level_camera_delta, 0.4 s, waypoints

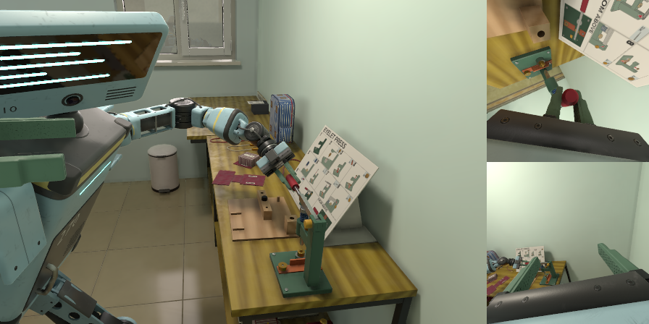R -176 114 302, 93 7 36, 36 -2 -93, 110. L 152 463 914, 50 50 -71, 78 -62 12, 21. Base. Camera 1431, 0 40 92, 100 -1 0

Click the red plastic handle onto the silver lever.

R500500500 L500500492500500500479 B500500500
